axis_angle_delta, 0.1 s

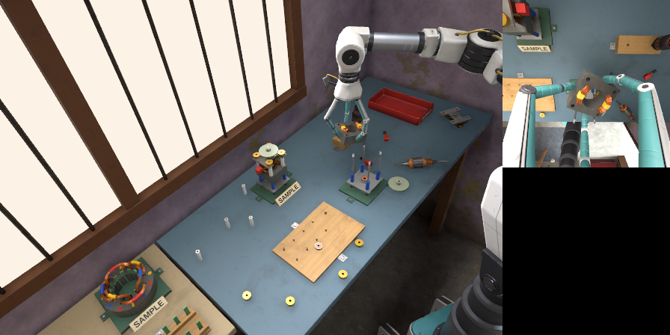R 579 119 212, 1 1 -100, -12 -99 -1, 69, tips 0 -29 196, 42 19 199, -43 20 199. Base. Camera -256 657 1004, 72 -16 -68, -35 -92 -15

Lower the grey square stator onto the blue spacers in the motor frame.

position: -6.1 -1.5 1.0; rotation: -0.02 0.03 1.00 21.4; gripper: 5.4; thumb: 0.0 0.8 -0.2; index: -6.5 -1.4 -2.3; middle: 6.6 -1.5 -2.2
base: 0.0 0.0 0.0
